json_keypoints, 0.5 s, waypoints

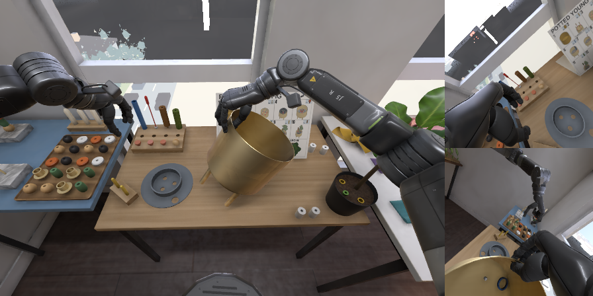R 491 13 328, -3 27 -96, -10 96 27, 0, tips 18 39 124, 24 51 125, 4 52 124, -12 49 120, -27 51 110. L 489 323 322, -1 0 -100, -100 1 1, 46, tips 15 -17 124, 24 -77 126, 7 -77 126, -10 -40 66, -22 -39 59. Base. Head 3 46. Camera 85 6 684, 67 3 -74, 5 -100 0
{"right": {"points": [494.9, -19.5, 443.9, 492.2, 3.2, 325.7, 490.2, 22.3, 331.1], "thumb": [17.8, 39.1, 124.4], "index": [23.7, 51.0, 125.3], "middle": [4.1, 51.7, 123.6], "ring": [-12.4, 49.4, 120.4], "little": [-27.0, 50.7, 109.6]}, "left": {"points": [490.3, 322.9, 442.2, 456.3, 323.2, 322.6, 521.8, 322.3, 321.9], "thumb": [14.8, -16.7, 124.0], "index": [23.7, -77.0, 125.7], "middle": [6.6, -77.5, 125.7], "ring": [-9.6, -40.2, 65.7], "little": [-21.7, -39.0, 59.2]}, "base": [0.0, 0.0, 0.000], "head": [0.052, 0.803]}

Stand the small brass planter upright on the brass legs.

{"right": {"points": [481.1, 103.9, 404.6, 481.3, 91.7, 284.9, 479.1, 111.5, 284.5], "thumb": [18.8, 70.1, 108.4], "index": [19.0, 34.6, 116.9], "middle": [4.1, 46.3, 121.1], "ring": [-11.7, 46.8, 119.4]}, "left": {"points": [490.5, 323.1, 442.4, 456.8, 323.4, 322.7, 522.1, 322.5, 322.1], "thumb": [15.4, -17.0, 123.9], "ring": [-9.6, -40.2, 65.8], "little": [-21.4, -39.1, 58.6]}, "base": [-0.1, 0.0, 0.000]}
